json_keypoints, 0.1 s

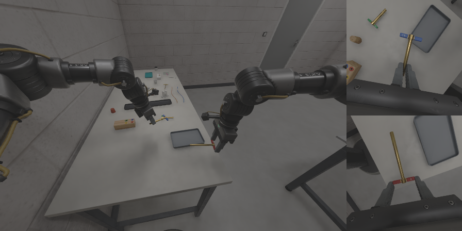R 458 -190 959, 0 12 -99, 100 0 0, 53. L 590 104 977, 16 -24 -96, -84 -54 0, 9. Base. Camera 136 -1 1376, 78 0 -62, -1 -100 0
{"right": {"points": [458.4, -204.2, 1077.7, 421.6, -189.7, 958.6, 494.6, -190.0, 958.4]}, "left": {"points": [570.9, 132.2, 1092.4, 577.7, 95.9, 977.3, 601.8, 111.3, 977.4]}, "base": [0.0, 0.0, 0.000]}

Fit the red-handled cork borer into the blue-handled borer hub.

{"right": {"points": [455.6, -194.9, 1077.5, 423.8, -180.6, 958.4, 486.9, -180.8, 958.2]}, "left": {"points": [529.4, 130.7, 1093.9, 528.8, 95.3, 978.7, 548.0, 101.0, 978.7]}}
